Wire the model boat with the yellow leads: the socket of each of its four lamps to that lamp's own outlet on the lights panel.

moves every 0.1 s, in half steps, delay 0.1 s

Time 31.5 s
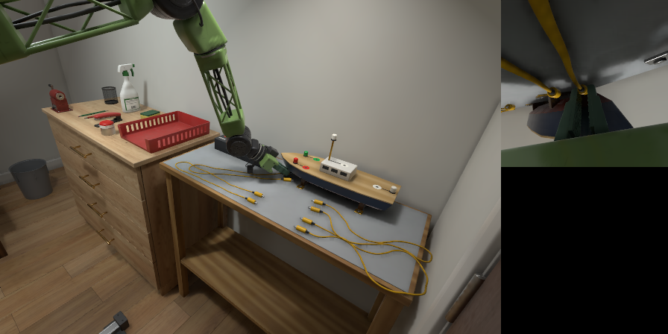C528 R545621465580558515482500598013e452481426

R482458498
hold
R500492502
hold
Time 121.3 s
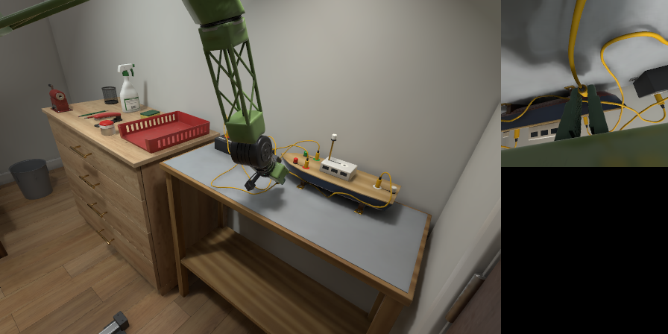C528 R534616440547571553425500566012e465464390

R522484480498498500500
R537474465495492493500
R548466456487482485500
R548466456480470476500
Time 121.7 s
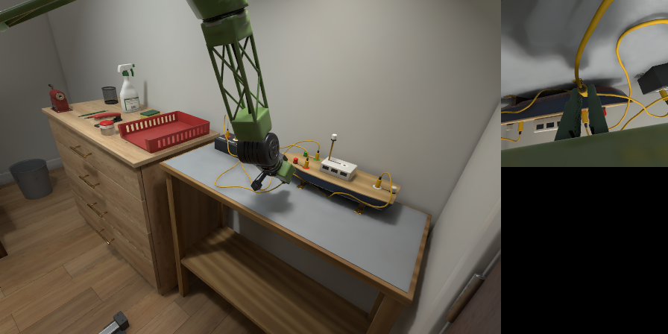C528 R540612435547571553422505563012e465463386

R544470464473460469500
R539476473471456467500
R536476479469454467500
R534476485469454467500
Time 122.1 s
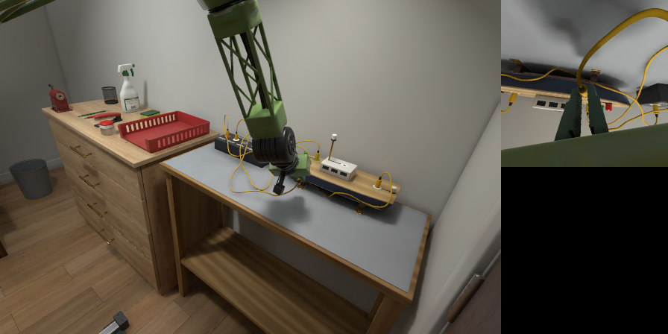C528 R550606428547571553412536529012e467459377

R531478491471454467500
R531480495471454467500
R528480497469454467500
R528480501469454467500
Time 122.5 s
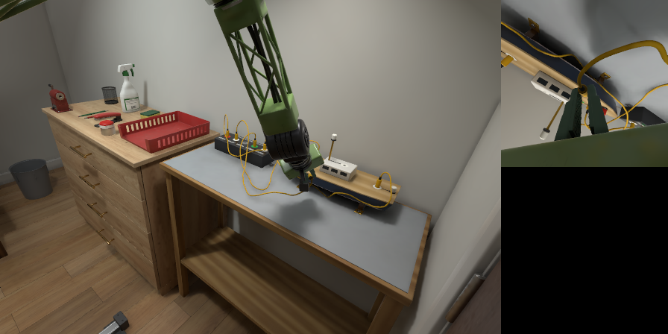C528 R556602426546571553418557494012e467459375

R528482503471454467500
R528482507471454467500
R526482506469454467500
R525482508469456467500
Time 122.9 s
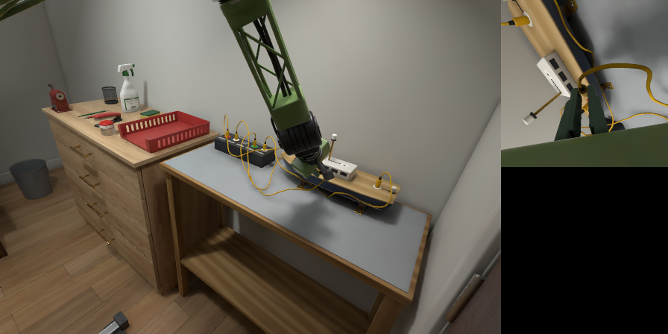C528 R561598427545572553443569455012e468459374

R525484510469456467500
R525482512469454467500
R525482514469454469500
R527482515469456469500
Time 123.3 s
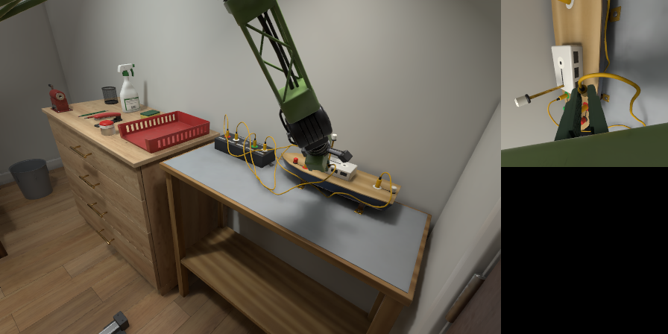C528 R567594429545573551481564426012e467459375

R527484517469456467500
R527482515469456467500
R529480515469456467500
R531480517469456467500
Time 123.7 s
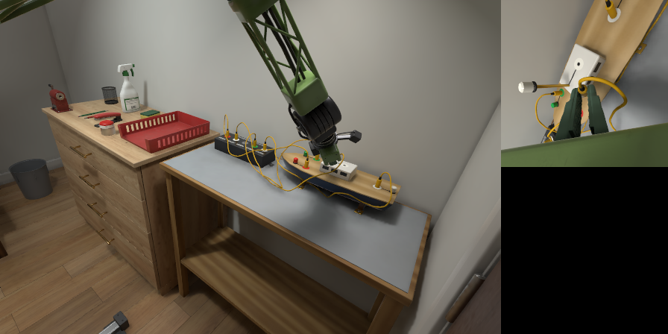C528 R573590433546574549521545413012e467460377

R534480521469456465500
R540480524469458465500
R542482524471462467500
R540498524476470474500
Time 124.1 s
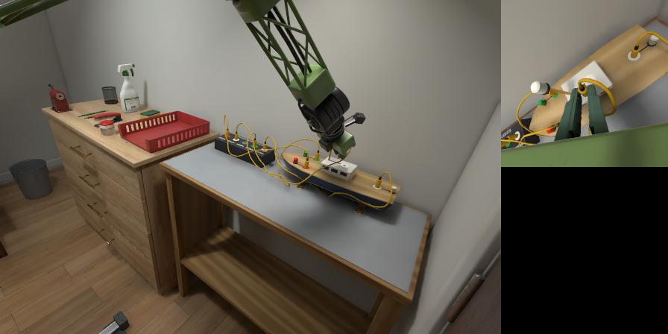C528 R580586437549573548556515419012e468462379

R536514521484480480500
R523522514493490489500
R508520505498496496500
R502510500
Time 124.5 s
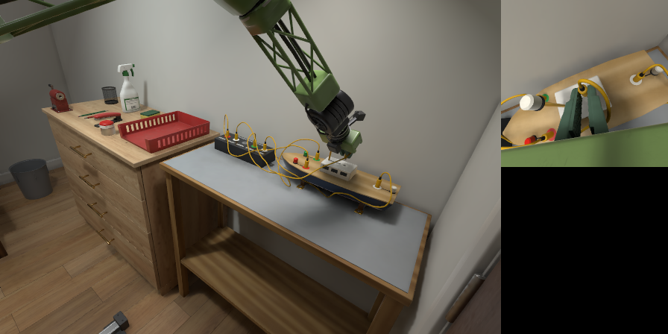C528 R586589441551572547567500426012e470468382

hold
R500502500
hold
hold
R498506498498500498500
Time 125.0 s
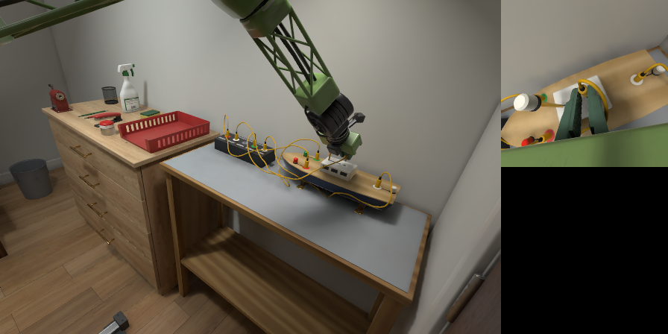C528 R586590441552572547568500426012e470470382

R498512496
R500514498498500498500
R502514500
R500514500
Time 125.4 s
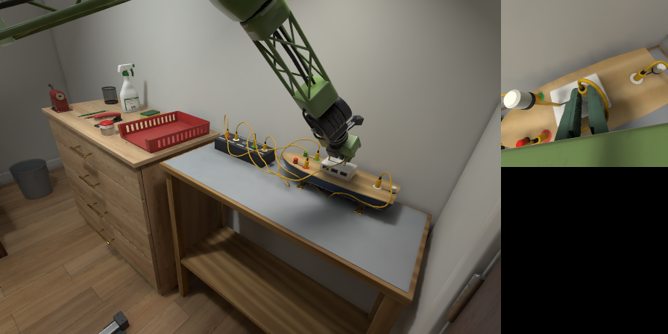C528 R586592440553571546568498426012e471470382

R500516500
R500518500
R500522500
R500526500
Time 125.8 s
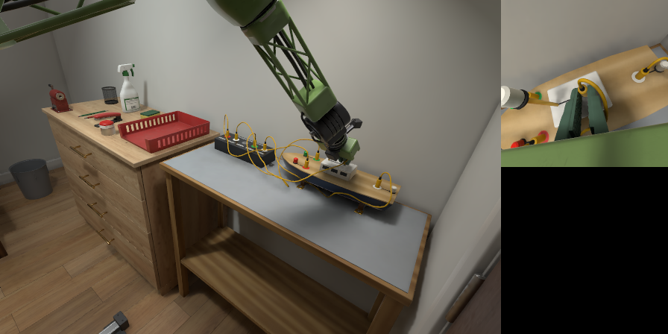C528 R586595440553571546568498426012e471472383

R500530500
R500526500
R500526500
R500528500
hold
